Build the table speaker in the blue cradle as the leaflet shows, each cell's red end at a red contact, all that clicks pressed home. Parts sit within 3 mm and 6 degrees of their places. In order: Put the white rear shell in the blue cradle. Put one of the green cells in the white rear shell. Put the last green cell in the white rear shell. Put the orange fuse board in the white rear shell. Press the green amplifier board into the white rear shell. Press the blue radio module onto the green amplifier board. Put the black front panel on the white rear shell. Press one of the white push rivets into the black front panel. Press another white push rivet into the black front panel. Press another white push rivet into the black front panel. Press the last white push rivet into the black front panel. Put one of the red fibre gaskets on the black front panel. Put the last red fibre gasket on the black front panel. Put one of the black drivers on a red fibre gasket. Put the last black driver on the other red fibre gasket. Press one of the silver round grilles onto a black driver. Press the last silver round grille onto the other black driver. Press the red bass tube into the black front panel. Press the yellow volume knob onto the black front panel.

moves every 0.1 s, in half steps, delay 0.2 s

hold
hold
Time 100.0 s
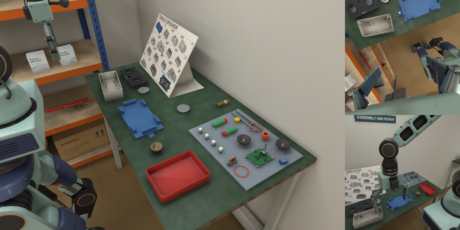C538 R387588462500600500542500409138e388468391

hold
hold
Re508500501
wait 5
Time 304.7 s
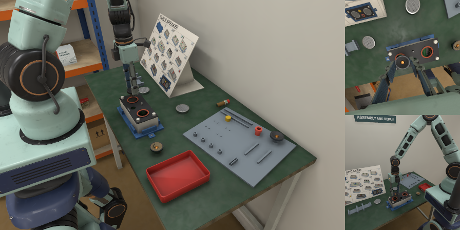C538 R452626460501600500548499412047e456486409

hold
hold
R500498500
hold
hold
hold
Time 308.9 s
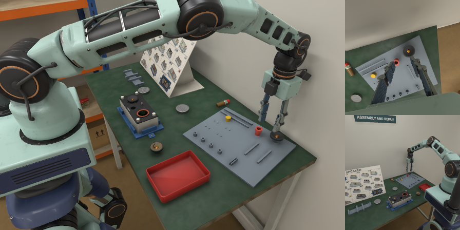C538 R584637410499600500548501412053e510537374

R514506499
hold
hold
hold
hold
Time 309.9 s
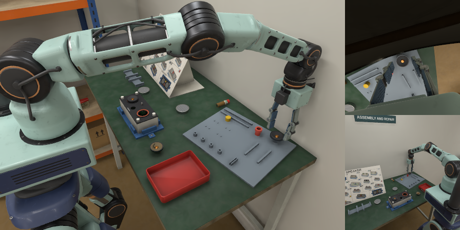C538 R588644408500600500548500412060e511545376

R500504500
hold
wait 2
R500500500500500500483
hold
hold
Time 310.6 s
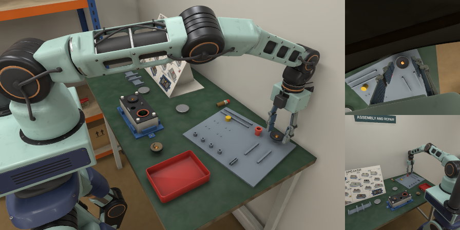C538 R588646408500600500548500412060e511546376

hold
hold
hold
R496488501
R488468502
R467450508
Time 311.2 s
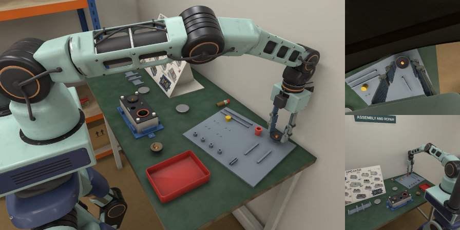C538 R588646408500600500548500412047e511545376

R432446517
R402452522e468386471
R390460522
R385470525
R381476528
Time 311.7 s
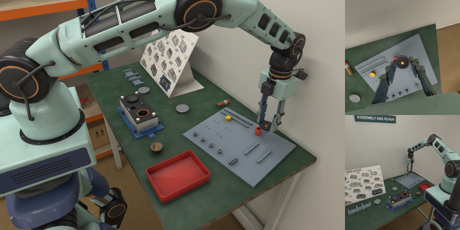C538 R571634412502600500548499412047e504519371

R381480528
R381482526
R381484526
R381486528e455450512
R381488528
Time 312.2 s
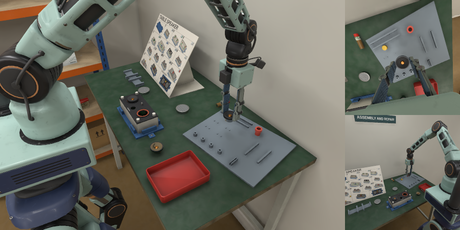C538 R539628419502600500548499412047e490498373

R381490528
R383492528
R383494526
R381494526
R381494528
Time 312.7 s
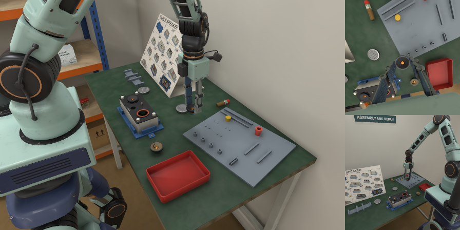C538 R507625427501600500548499412047e476486380

R383498528
R383500526
R396504521
R418508517e478498524
R447514512e495506519
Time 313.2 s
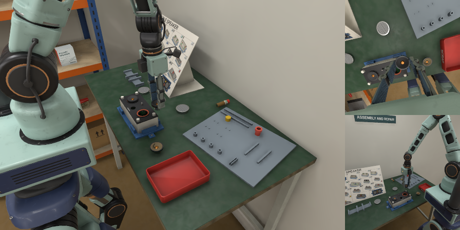C538 R475624434502600500548499412047e462480390

R477520506501500504500e506510521
R492520503e507510517
Re505506507
hold
hold
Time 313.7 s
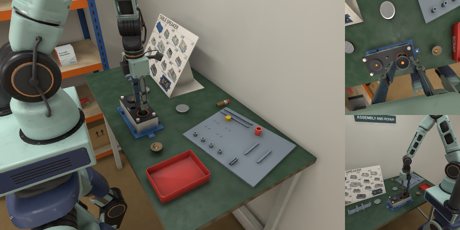C538 R465629436500600500548500412047e462481394

hold
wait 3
R500516500
R502530502500500498500
R502532502
R500526502
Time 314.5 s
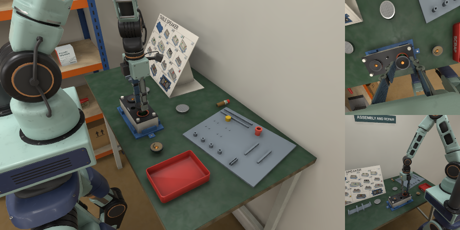C538 R465631436500600500548500412047e462483398

R500522500
R500516500
hold
R500502498
hold
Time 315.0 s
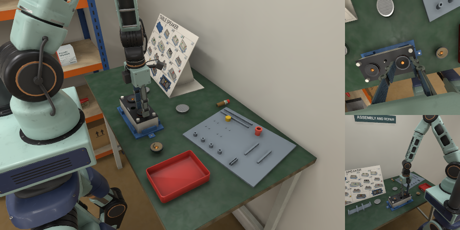C538 R466637437501600500548499412047e463486403

hold
R500502500500500500510
R500502500500500500506
hold
hold
R502492500
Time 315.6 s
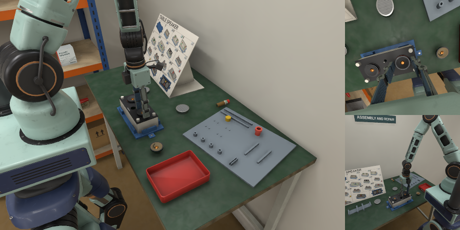C538 R466637437501600500548499412053e463486403

R507478503
R523474514
R550480531
R574494547
R587508555e561542501
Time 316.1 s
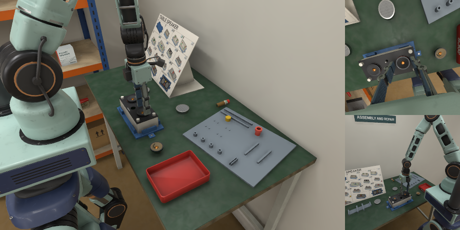C538 R469633439501600500548499412053e466485398

R594518560e565554508
R596526560
R590532557
R578536551
R560538538
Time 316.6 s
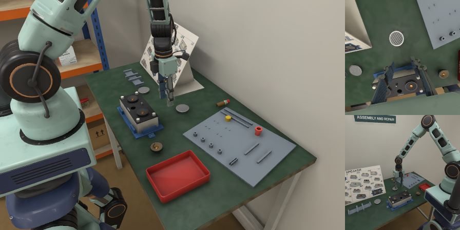C538 R494637454500600499548499412053e481500402

R535532522
R514522510
hold
hold
hold
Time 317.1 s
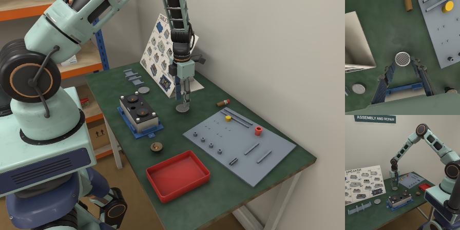C538 R505645461500600499548499412053e487509406

hold
hold
R502518500500500500519
R502536498
R500540500
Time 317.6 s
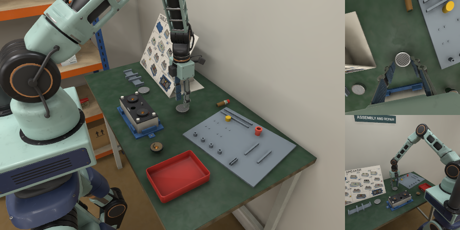C538 R505646461501600500548499412054e487510406

R500528500
R500514500
hold
hold
hold
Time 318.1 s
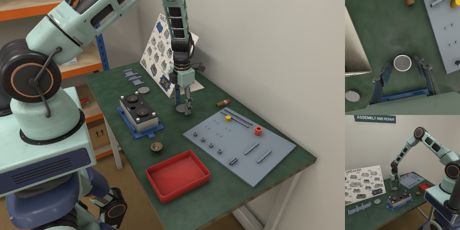C538 R505652461501600500548499412072e488514409

R500500500500500500460
R500502500500500500460
R500502500500500500460
R500500500500500500460
R500500500500500500490
R500500500500500500490
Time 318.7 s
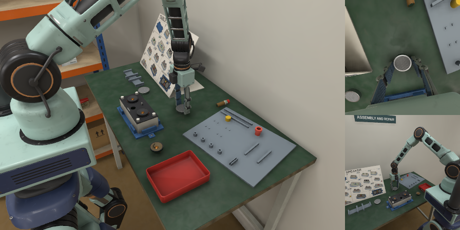C538 R505652461501600500548499412057e488514409

R498488498500500500490
R495466497
R484442489
R461424477e475434462
R438424461e462424458
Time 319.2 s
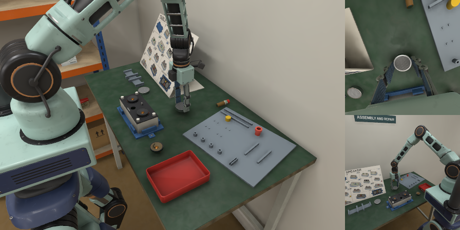C538 R503646460501600500548500412057e486508406

R424438449
R411452445
R406464442498500502500
R406476442
R413488445
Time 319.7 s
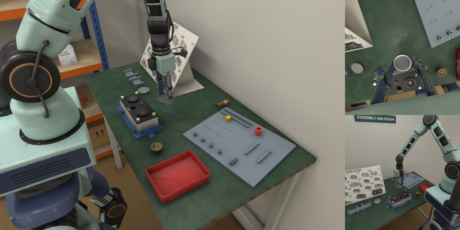C538 R482630446501600501548500412057e471488396

R431500458
R456510471
R477512484
hold
R498500500
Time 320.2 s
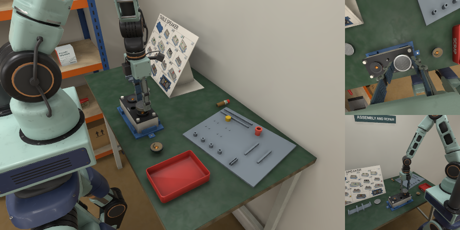C538 R466629436501600500548500412057e462482396

hold
R500500500
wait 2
R498516502
R498532502
R498536502
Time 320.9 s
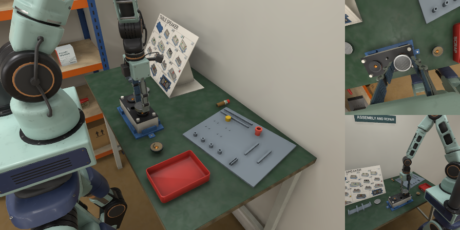C538 R466631436500600500548500412057e462483397

R500530500
R500524500500500500500
R500522500
R500524498
Re510514510
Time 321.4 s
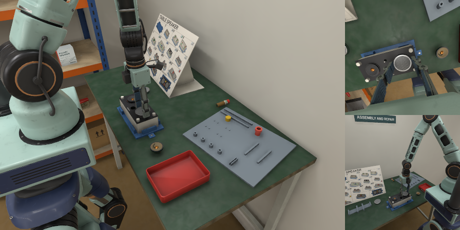C538 R466637437501600500548500412057e463486403

hold
hold
hold
R500508498
R500500500
R500496500
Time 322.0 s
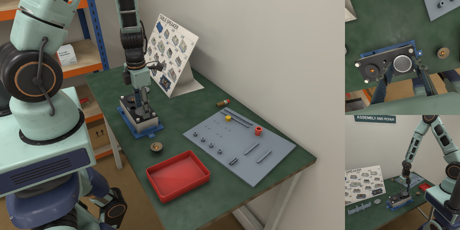C538 R466638437501600500548500412057e464487403

R500492500
hold
R500494500
hold
hold
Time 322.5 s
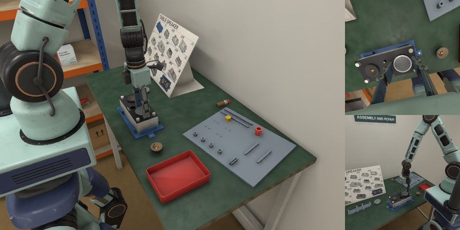C538 R466637437501600499548499412057e464487402

hold
R500498500
R500502500
R500506500
hold
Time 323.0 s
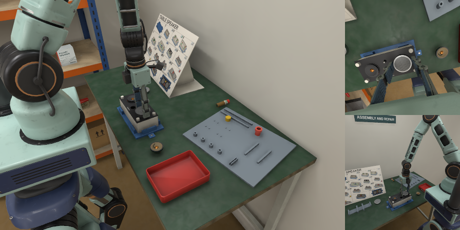C538 R466637437501600499548499412057e464487402

hold
hold
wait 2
R500502500500500500510
R500502500500500500506
hold
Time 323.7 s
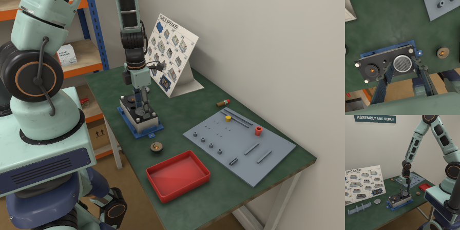C538 R466638437500600500548500412057e464487403

R500500500
R500488500
R500470502
R498462521
R494466554
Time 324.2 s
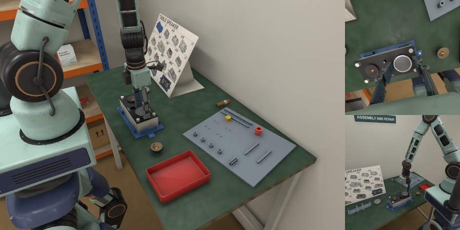C538 R466636437500600500548500412063e464485400

R490482587
R486496612
R486508625
R485516629
R486522625e507562572
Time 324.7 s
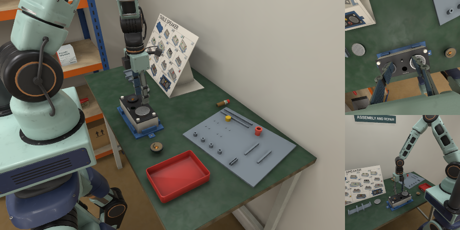C538 R463630458500600499548499412063e464491409

R486526623e505570572
R486534614
R487540608
R491542585
R495538552
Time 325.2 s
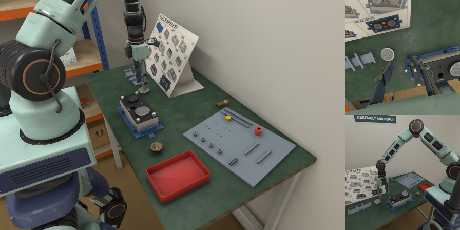C538 R460638491500600499548499412063e464510429

R500526520
R501512506
hold
hold
hold
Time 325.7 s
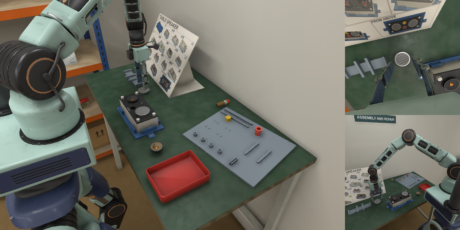C538 R459645501500600499548499412063e463518434

hold
R502518500500500500509
R502534500
R500538500
R500528500
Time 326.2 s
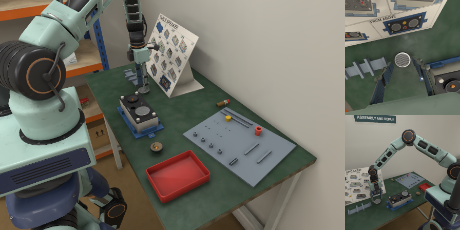C538 R459648500500600500548500412072e463520435

R500516500
R500506500
hold
hold
R500500500500500500460
R500500500500500500460
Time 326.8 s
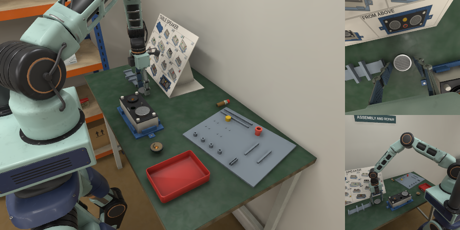C538 R459652501500600500548500412072e463522437

R500500500500500500460
R500500500500500500460
R500500500500500500490
R500500500500500500490
R500488500500500500490
